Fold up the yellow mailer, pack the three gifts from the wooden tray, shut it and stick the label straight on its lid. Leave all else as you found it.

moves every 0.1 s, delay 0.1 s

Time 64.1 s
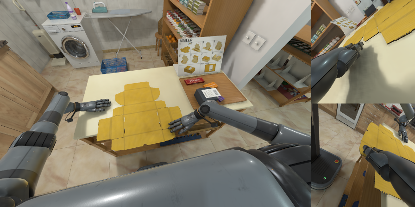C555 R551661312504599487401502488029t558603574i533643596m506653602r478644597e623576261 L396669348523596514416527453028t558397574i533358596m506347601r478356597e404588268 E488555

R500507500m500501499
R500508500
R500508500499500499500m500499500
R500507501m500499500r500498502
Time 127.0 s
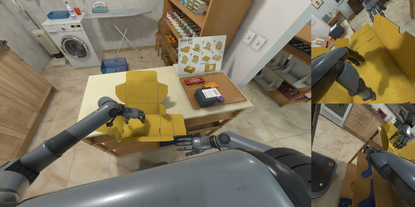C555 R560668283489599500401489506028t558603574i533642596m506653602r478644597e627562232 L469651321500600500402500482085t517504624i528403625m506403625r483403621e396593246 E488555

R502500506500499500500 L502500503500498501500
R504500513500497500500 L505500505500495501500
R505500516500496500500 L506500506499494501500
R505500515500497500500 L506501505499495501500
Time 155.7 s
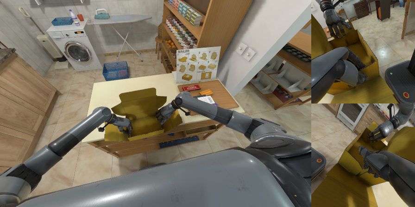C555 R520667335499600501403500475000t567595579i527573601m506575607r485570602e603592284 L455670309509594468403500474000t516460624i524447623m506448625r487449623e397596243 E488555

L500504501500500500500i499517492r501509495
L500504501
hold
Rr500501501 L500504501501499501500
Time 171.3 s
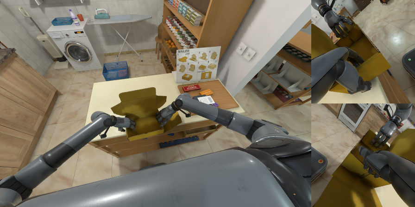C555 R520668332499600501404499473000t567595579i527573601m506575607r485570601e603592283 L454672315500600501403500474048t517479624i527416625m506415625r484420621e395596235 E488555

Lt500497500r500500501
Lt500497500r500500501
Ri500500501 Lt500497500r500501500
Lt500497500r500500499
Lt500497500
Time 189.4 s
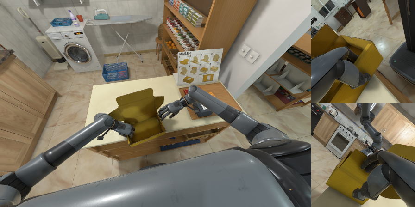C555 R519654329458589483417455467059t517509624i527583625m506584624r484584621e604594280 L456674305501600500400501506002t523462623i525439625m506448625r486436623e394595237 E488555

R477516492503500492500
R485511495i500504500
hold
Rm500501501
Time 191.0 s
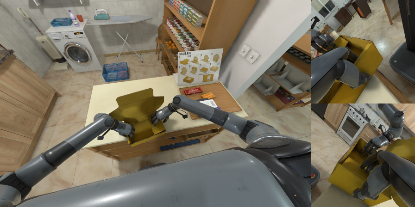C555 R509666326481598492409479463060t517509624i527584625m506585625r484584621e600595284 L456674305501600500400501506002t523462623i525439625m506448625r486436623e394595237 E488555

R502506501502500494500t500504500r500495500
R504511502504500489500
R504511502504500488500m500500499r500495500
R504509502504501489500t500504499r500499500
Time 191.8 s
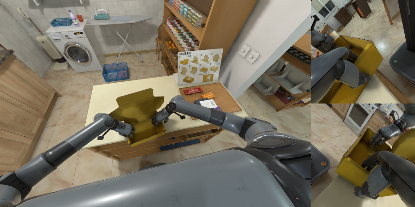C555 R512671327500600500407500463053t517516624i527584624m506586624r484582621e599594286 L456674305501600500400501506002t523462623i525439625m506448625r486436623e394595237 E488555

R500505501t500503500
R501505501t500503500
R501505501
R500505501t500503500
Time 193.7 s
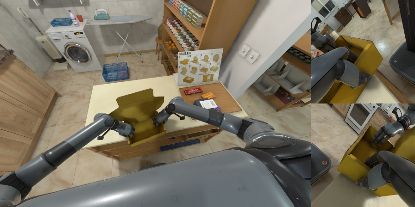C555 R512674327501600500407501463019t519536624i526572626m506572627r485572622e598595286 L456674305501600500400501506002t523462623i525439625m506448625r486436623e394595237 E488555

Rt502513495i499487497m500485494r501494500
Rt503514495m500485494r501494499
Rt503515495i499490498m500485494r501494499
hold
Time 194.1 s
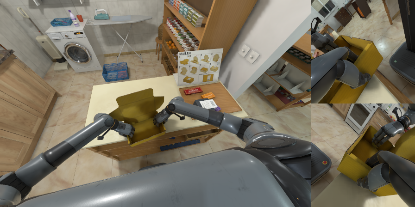C555 R513674327501600500407501463011t519537624i525565625m506565625r486566621e597595286 L456674305501600500400501506002t523462623i525439625m506448625r486436623e394595237 E488555

hold
Rt500500501i499494498m500489497r500498500
Ri499493498m500490498
Rt500501500i499492498
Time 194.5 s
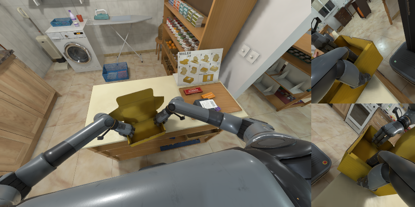C555 R512674327501600500407501463007t519536624i525560625m506560624r486562621e597595286 L456674305501600500400501506002t523462623i525439625m506448625r486436623e394595237 E488555

R501502501t501505498i499492498
R502504501t501508497i499492498m500493497
R502506501t502510496i499492497m500493497
R502507502
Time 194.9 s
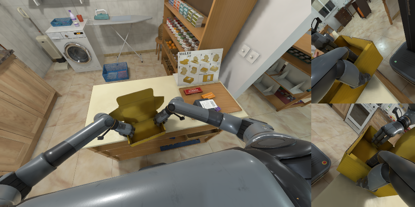C555 R512674327500600500407500463006t519535624i524557624m506557624r486562621e597595286 L456674305501600500400501506002t523462623i525439625m506448625r486436623e394595237 E488555

R503508501t501504499
R503509501t501506500
R503509502t501509500
R504508502t502514498
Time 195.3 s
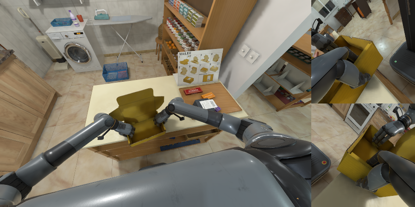C555 R512676327500600500407500463005t519534625i524555623m506556623r486562621e597596287 L456674306501600501400501506002t523462623i525439625m506448625r486436623e394595237 E488555

R504505502t503517496
R504504501t503520493
R503503501
R503501501
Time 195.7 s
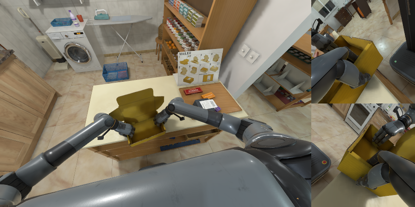C555 R512676327500600500407500463004t519536625i524557624m506557624r486562621e597596286 L456674305501600500400501506002t523462623i525439625m506448625r486436623e394595237 E488555

R502500501
hold
hold
R513501512 L511504510
R525502522 L524503520
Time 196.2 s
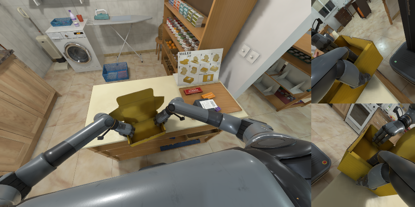C555 R513675327500600500407500463004t519537625i524557624m506557624r486562621e597596286 L457674306501600500400501506002t523462623i525439625m506448625r486436623e394595237 E488555

R530502527 L529502525
R530502527 L529502526
R530502527 L529502526
R530502526 L528501525
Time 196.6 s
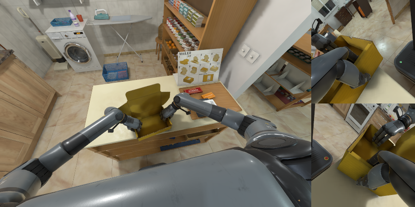C555 R525676338500600500407500463004t519536625i524557624m506557624r486562621e598593288 L469674316500600500400500506002t523462623i525439625m506448625r486436623e401599247 E488555

R530502526 L529502525500499500500
R530502526500500499500 L529502526
R530502527 L529502525
R530502526 L529502525
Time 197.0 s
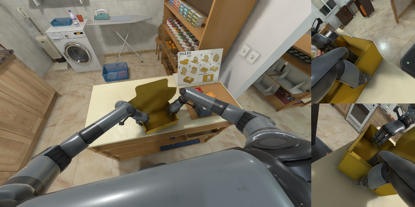C555 R537676349500600500407500462004t519537625i524557624m506557624r486562621e598591292 L481674328500600500400500505002t523462623i525439625m506448625r486436623e412602258 E488555

R529501526 L528502525
R529501526 L528502525
R529502526 L528502525
R528502524 L526502524
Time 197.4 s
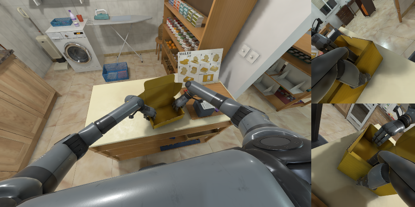C555 R549676360500600500407500462004t519537625i524557624m506558624r486562621e594589297 L494674338500600500400500505002t523462623i525439625m506448625r486436623e424601269 E488555

R518501515 L516502515
R506501506500499499500 L505502505
hold
R500501500
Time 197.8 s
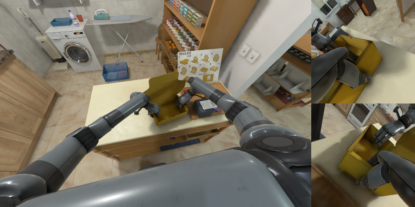C555 R555676365500600500408500461004t519537625i524557624m506557624r486562621e588588301 L499674343500600500400500505002t523462623i525439625m506447625r486436623e433599275 E488555

Rt500501499i500494498m500495498 L499502500t498486494i499508497m500508496
R500501500500501500500i500498500m500498500 Lt499495498i500503499m500503498
Rt500501500i500501500m500501500r500501500 Lt500501500i500499500m500499500r500499500
R501501501t500501500i500502500m500502500r500502500 Lt500501500i500499500m500499500r500498500
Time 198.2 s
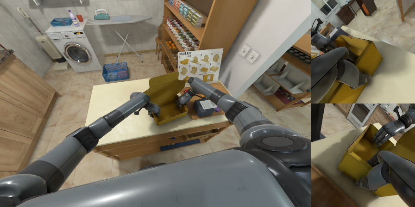C555 R555676365500600500408500462006t519534625i524557624m506557624r486562621e589588301 L499674344500600500400500505003t523462622i525438625m506447625r486436623e433599275 E488555

Rt501500500i500502500m500502500r500503500 Lt500502500i500498500m500499500r500497500
Rt500498500i500502500m500502500r500503500 Lt500502500i500498500m500498500r500497500
Rt500494499i501506500m500506500r500505500 Lt499506501i500495500m500493500r500495499
Rt499489499i501513500m500512500r499510500 Lt496513501i501490499m500487499r499492499
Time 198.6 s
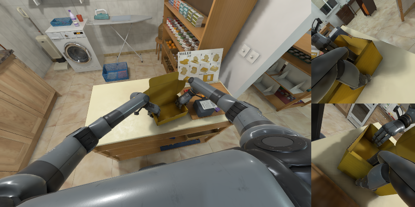C555 R555676365500600500407500462011t519534625i525560624m506561625r486565621e589588301 L499674343500600500400500505009t524465623i525435625m506444625r486432623e433599275 E488555

Rt498489499i501514500m500513500r499511500 Lt495512501i501490499m500484499r499495499
Ri501507500m500506500r499506500 Lt495508500i500496499m500490499r500499499
Ri500501500r500501500 Li500502500m500496500
Ri500498500m500498500r500497500
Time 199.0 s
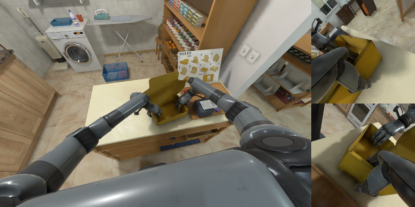C555 R555676365501600500407500462034t518522624i526573624m506573624r485575621e589588301 L499674343500600500400500505033t518477624i526426624m506429624r485427621e433599275 E488555

Rt499500500i500498500r500496500 Lr500501500
hold
Lt499500500
R500498500 L500498500500499500500
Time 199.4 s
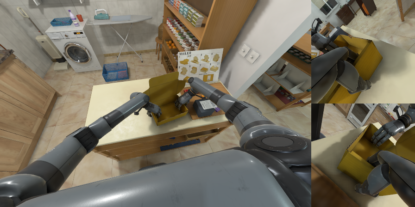C555 R555676365500600500407500462033t517522624i526571624m506571624r485572621e589588301 L499674343500600500400500505032t517477623i526429625m506429624r485428621e433599275 E488555

R500495500 L500496500500497499500
R501486499500500501500 L500491499500494499500
R501478499499500503500 L500485499500490498500
R502472499499500503500e515489498 L499481498501486498500
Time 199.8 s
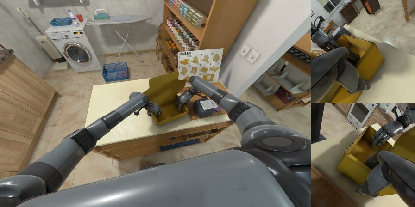C555 R555671365499600500407499462032t517522624i526571624m506571624r485571621e591587300 L499671343501600500400501498032t517477623i526429625m506429624r485428621e431599274 E488555

R501470499498500504500e514487499 L499478498501483498500
R505473500498500506500 L500477498500483497500
R509479501497500508500 L499478498500484496500
R513489503496500509500 L495481496502487494500
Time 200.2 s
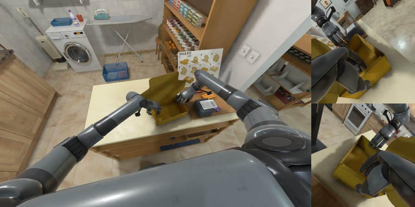C555 R557660366492600497408491462032t517522624i526571624m506571624r485571621e597583299 L499662343505600501404505473032t517477623i526429625m506429624r485428621e424602267 E488555

R514498504496500510500 L492487494503491492500
R509505502497500507500 L489495493503495491500
R504508501498500503500 L488502493503498491500
R501509500 L491507495502499494500
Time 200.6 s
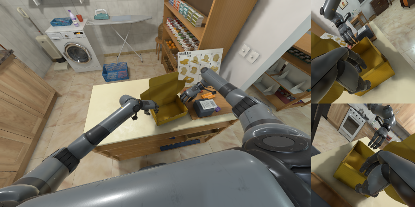C555 R561659366480598492410478463032t517522624i526571624m506571624r485571621e593583302 L496657340516598507409518462032t517477623i526429625m506429624r485428621e417605257 E488555

R500508500 L497509497501500497500
R501509499m500501501 L500509499
R502512500 L501509501
R502514500 L500508502
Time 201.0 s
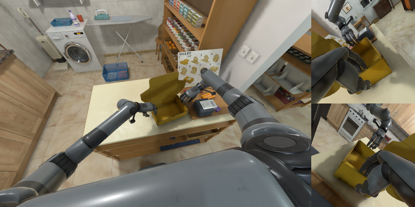C555 R561660367479597492410477463032t517522624i526571624m506570623r485571621e590583305 L495660340521597509410523462032t517477623i526429624m506429624r485428621e416607254 E488555

R501517500m500501502 L499511502
R502519500i500500501 L500513502
R502521500i500500501m500502504 L500516502
R503521500 L500518502
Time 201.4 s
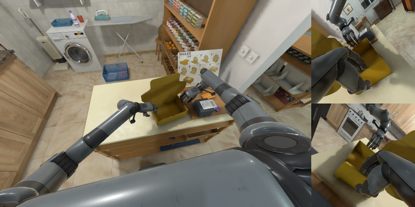C555 R561661368477597492410476463032t517522624i526571624m506571622r485571621e588583308 L495661341523597510411525463032t517477623i526429624m506429624r485428621e417607256 E488555

R503521500499500497500 L499519502i500500501m500500501
Rm500503505 L499519502
Lm500500502
Rm500503506
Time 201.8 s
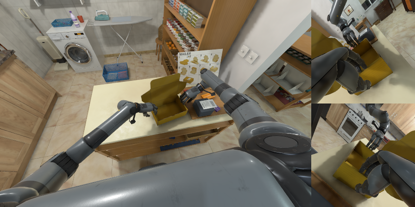C555 R561661369476597492411475463032t517522624i526571625m506570622r485571621e587583309 L495661341524597511411526463032t517477623i526429625m506429622r485428621e418607256 E488555

Rm500504506 Lm500500504
R503519501t500497499i500504500m500507506r500503500 L498516501t500498500i500503500m500499503r500503500
R503512501t500492500i501510500m500514506r499508500 L498509501t500497500m500502502
R502503501t500487500i502518500m500522505r499513500 L499500502
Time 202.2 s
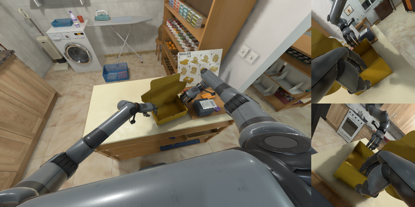C555 R561661369477597492410475463035t517521623i526573625m506571623r485573621e587583308 L495661341523597511411526463031t517476623i526429625m506429623r485430621e417607256 E488555

R500494499499501496500t500484500i502518499m500528503r499515500 L500491501i500501499m500503501
R499485498500502497500t500485500i501513500m500526499r499514500 L500483500498498502500t500496499i500504499m500499500
R501475495501506497500i501506500m500505497r499509500 L500477496498494503500t501490498i499506499m500500499
R501473491501510495500m500496498e534487478 L501476491498490504500t501487497i499508498m500502499
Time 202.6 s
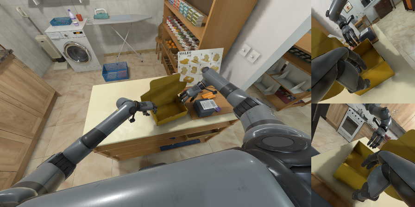C555 R561656366480598492409479466078t517503624i528593625m506601627r483591621e594583300 L495655338520598508411522460025t517473623i525433624m506430624r485431621e415606252 E488555

R502474489501513494500m500493499 L504475490497487505500t500502501i500499501m500500501
R502475490501516495500 L504475491497485505500t499509502i500495501m500501501
R501476492501517495500m500498499 L500477492497484505500
R498476492501516496500 L494477493497485505500
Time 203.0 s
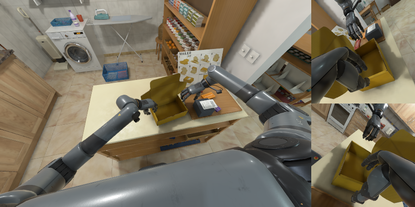C555 R562645363488599498402488486078t516500624i528594625m506594625r483593621e609576290 L495645335511599507420514442023t517472623i525433625m506431624r485431621e416608249 E488555

R492474493501516498500 L481476495498487503500
R487473495500517499500 L469476496499488502500
R484473497499517500500e513474489 L460477497499489501500
R483473498500517500500e511474490 L457476499500490500500
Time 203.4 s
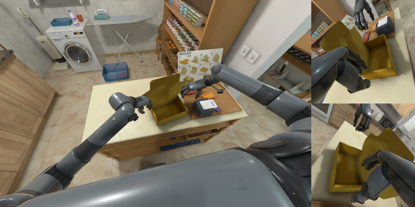C555 R559633360492600501401492512077t516500624i528594625m506593624r483593621e619567282 L485634333506600506433509426026t516475624i525432625m506432624r485431621e415609244 E488555

R483473498500517500500e509475491 L456476500500491500500
R483473497500517501500 L456477499500491500500
R483473497500518501500 L456476499500490500500
R483473497500518501500 L456476498499490501500
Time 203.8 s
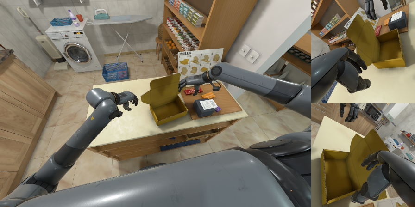C555 R552621359493600503408492537077t516500624i528594625m506593624r483593621e623555278 L466623332505600507445509417026t516475624i525432625m506432624r485431621e407606237 E488555

R483473497500517501500 L456476499499490501500
R483473498500517501500 L455476500500490500500
R483474498500517501500 L456476499500490500500
R483474497500518500500 L456476499500490500500
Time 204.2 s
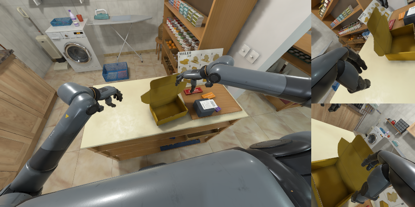C555 R544609358494600506421492561077t516500624i528594625m506593624r483593621e624544276 L446612332504600508458509410026t516475624i525432625m506432624r485431621e400602232 E488555

R483473497500518500500 L456477499500491501500
R484474498500516501500 L456476499500490501500
R490484500500510501500 L456476499500490500500
L459478499499491500500
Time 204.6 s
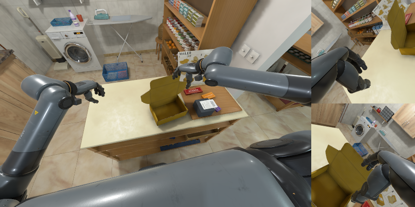C555 R538598358495600507438491578077t516500624i528594625m506593624r483593621e624542277 L426602331503600509472509404026t516475624i525432625m506432624r485431621e395597228 E488555

L475487500499494500500
L492495500
hold
hold
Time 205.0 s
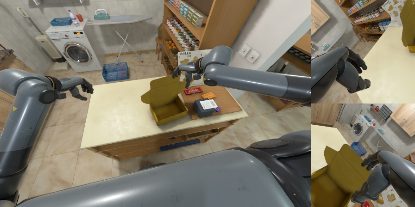C555 R537597358495600507439491579077t516500624i528594625m506593624r483593621e624543277 L417597331503600508479508403026t516475624i525432625m506432624r485431621e393595227 E488555

hold
hold
R499500499
R500500498
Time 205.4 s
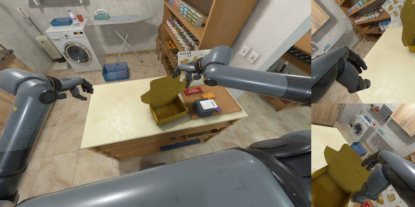C555 R537597358495600507439491579077t516500624i528594625m506593624r483593621e624543277 L417597331502600508479508403026t516475624i525432625m506432624r485431621e393595228 E488555

hold
hold
R500500500
hold
B500500502
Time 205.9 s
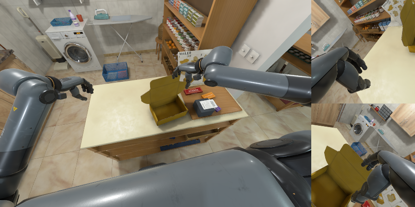C555 R537597357495600507439491579077t516500624i528594625m506593624r483593621e624543277 L417597331502600508479508403026t516475624i525432625m506432624r485431621e393595228 E488555

B500500506
B500500513
L500500500 B500500522
R498500500 L499500500 B500500529
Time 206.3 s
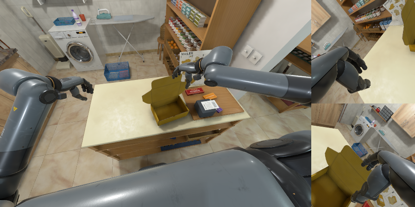C555 R537598357495600507439491579077t516500624i528594625m506593624r483593621e624543276 L417597331502600508479508403026t516475624i525432625m506432624r485431621e392595228 E488555

B500500535
B500500541
L499500499 B500500547
B500500552
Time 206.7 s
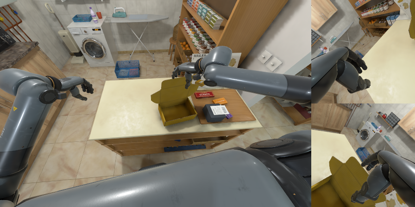C555 R537598357495600507439491579077t516500624i528594625m506593624r483593621e625543275 L417597331502600508479508403026t516475624i525432625m506432624r485431621e393595230 E488555

B500500558
B500500563
R499500500 B500500567
B500500571
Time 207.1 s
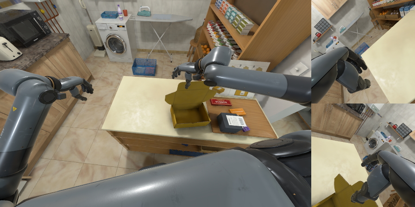C555 R537598357495600507439491579077t516500624i528594625m506593624r483593621e625543274 L417597330502600508479508403026t516475624i525432625m506432624r485431621e393595230 E488555

L499500499 B500500575
B500500578
R499499499 B500500581
B500500583
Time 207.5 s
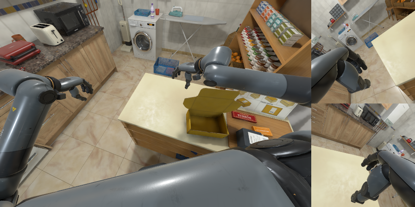C555 R537598357495600507439491579077t516500624i528594625m506593624r483593621e625544273 L417597330502600508479508403026t516475624i525432625m506432624r485431621e393595231 E488555

B500500584
B500500584
B500500584
B500500584
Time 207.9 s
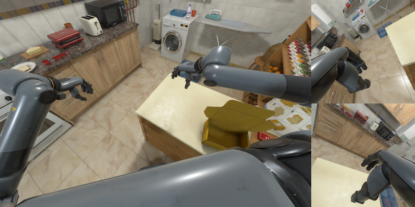C555 R537597357495600507439491579077t516500624i528594625m506593624r483593621e625544273 L417597330502600508479508403026t516475624i525432625m506432624r485431621e393595231 E488555

B500500583
B500500580
R500500500 B500500578
B500500576
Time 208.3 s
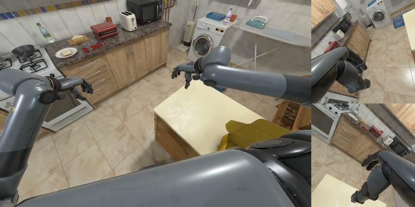C555 R537597357495600507439491579077t516500624i528594625m506593624r483593621e625544274 L417597330502600508479508403026t516475624i525432625m506432624r485431621e393595231 E488555

B500500571
B500500568
R501500499 B500500563
B500500558
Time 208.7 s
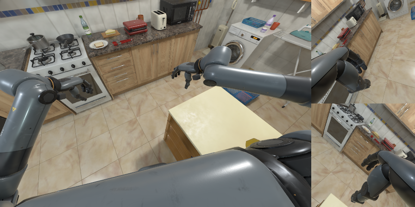C555 R537598357495600507439491579077t516500624i528594625m506593624r483593621e625544274 L417597330502600508479508403026t516475624i525432625m506432624r485431621e393595230 E488555

B500500552
L501500500 B500500546
B500500540
R501500500 L501499501 B500500534
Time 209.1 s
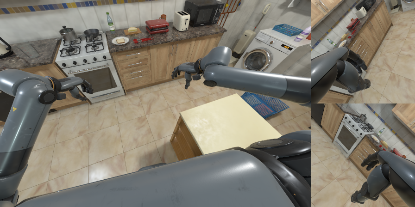C555 R537598357495600507439491579077t516500624i528594625m506593624r483593621e625544275 L417597330502600508479508403026t516475624i525432625m506432624r485431621e393595229 E488555

B500500528
R501500500 L501500500 B500500520
B500500514
R502500500 L501500500 B500500507
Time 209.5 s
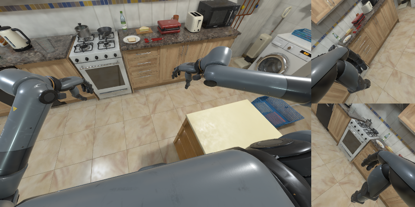C555 R537598357495600507439491579077t516500624i528594625m506593624r483593621e624543276 L417597331502600508479508403026t516475624i525432625m506432624r485431621e393595228 E488555

B497500502
B489500499
R500499498 B478500499
R500498495500500500500 L501498496 B467500499
